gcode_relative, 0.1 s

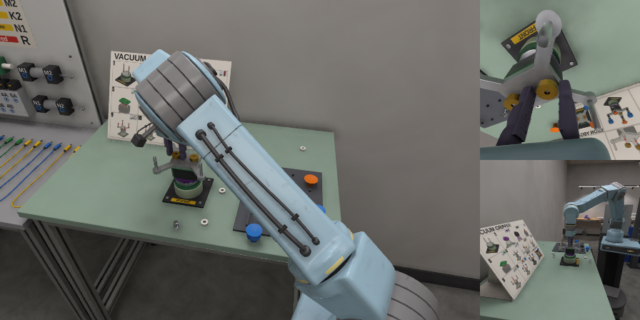R 620 -259 137, 2 0 -100, 100 3 2, 31. Base. Camera 149 261 651, 35 -70 -62, -89 -46 2

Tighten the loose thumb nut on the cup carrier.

G91 G1 X-1.4 Y2.6 Z-0.1 A-0.3 B-0.1 C12.1 S31.2
